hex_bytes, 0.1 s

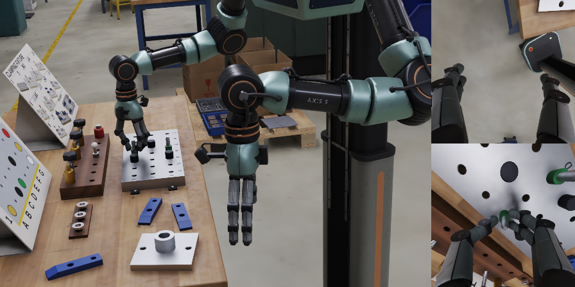R -285 665 1688, 0 100 0, 85 0 -52, 16, tips 0 -17 145, 12 17 147, -12 15 146. L 21 531 982, 0 100 0, 19 0 98, 126, tips 0 75 145, 12 -74 147, -12 -74 147. Base. Camera 692, -2 37 93, 100 6 0

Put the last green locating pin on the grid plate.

7BA7B270F800800800C30800800800800800800800800800800800800800800800000800800800800800800800800800800800800
